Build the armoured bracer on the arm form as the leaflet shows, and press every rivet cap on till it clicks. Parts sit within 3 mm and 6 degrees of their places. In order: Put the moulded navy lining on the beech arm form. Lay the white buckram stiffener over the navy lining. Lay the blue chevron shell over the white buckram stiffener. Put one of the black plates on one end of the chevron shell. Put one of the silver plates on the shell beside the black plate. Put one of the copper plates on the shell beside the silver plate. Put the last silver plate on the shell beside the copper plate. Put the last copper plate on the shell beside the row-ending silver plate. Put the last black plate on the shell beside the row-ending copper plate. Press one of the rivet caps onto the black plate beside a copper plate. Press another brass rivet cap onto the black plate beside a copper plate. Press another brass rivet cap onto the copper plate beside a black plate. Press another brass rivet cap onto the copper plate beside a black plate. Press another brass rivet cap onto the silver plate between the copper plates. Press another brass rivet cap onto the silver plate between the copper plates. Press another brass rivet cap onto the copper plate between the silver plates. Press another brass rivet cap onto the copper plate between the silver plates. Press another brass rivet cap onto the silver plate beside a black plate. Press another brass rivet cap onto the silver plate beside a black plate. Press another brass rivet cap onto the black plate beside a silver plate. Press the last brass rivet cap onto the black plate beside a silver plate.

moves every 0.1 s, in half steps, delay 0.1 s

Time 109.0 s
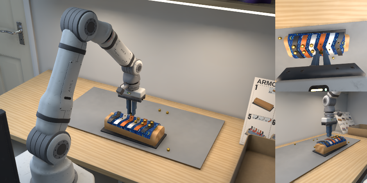C528 R497700567500600500410500544011e456582510

R501520502
R500518500
R500516500502500499500
R500516500
hold
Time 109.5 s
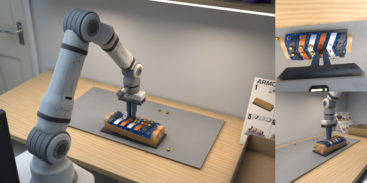C528 R497705567500600500410500544011e458583512

hold
R500506500
R500502500498500501510
R500500500498500501508
R500500500500500500500
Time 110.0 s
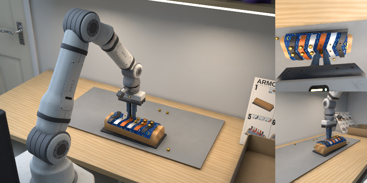C528 R497705567500600500410500544011e458583512

hold
R500496500
R502482499
R506470495500500500506
R524468479
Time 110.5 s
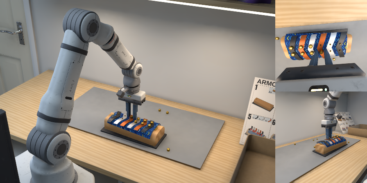C528 R498703567500600500410500544019e457583511

R546478458
R570490440
R583500427
R587506423
R586512425
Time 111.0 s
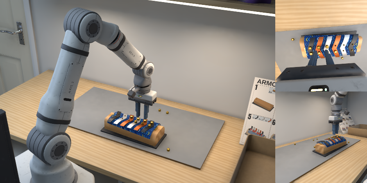C528 R511699555500600500410500544025e461581504

R583522427
R578532431
R570546440
R556556451
R535556467
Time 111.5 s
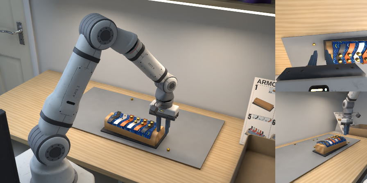C528 R532706536500600500410499544025e474585500

R518548484
R505532493
R503520498
hold
R500504500
